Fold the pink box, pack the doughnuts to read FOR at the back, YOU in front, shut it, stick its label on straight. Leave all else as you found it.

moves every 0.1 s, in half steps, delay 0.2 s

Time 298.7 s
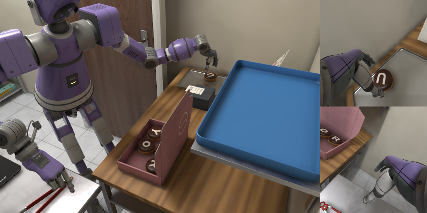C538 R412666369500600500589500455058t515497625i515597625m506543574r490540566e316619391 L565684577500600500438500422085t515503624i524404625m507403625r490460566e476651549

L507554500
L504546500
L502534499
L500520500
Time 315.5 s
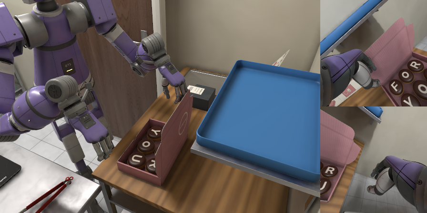C538 R447643383500600500575500434030t515525624i521569625m504569625r487570622e363632399 L505644449500600499425500566029t515475624i521431625m504431625r488430622e470644520

B498486539
B498481554
B498477564
B498476565
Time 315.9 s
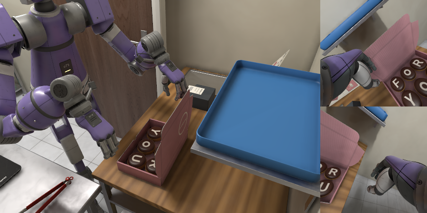C538 R455643387500600500583500444030t515525624i521569625m504569625r487570622e369632394 L504644460500600499417501556029t515475624i521431625m504431625r488430622e463644525

B498479559
B498483547
R503500501 B499490528
hold
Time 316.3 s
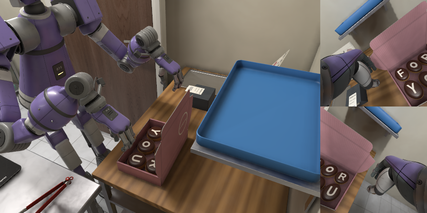C538 R464643393500600500590500457030t515525624i521569625m504569625r487570622e379632386 L502643472500600499410501544029t515475624i521431625m504431625r488430622e450644532

hold
hold
hold
hold
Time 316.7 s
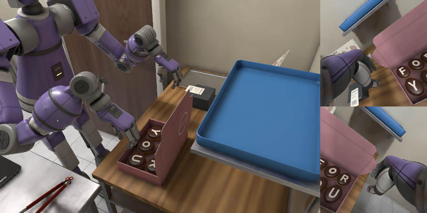C538 R465643394500600500591500458030t515525624i521569625m504569625r487570622e380632386 L502644474500600499409500542029t515475624i521431625m504431625r488430622e449644533

hold
hold
R530490488508508498500 L529488486493492506500
R557478472517514495500 L556478470487482512500
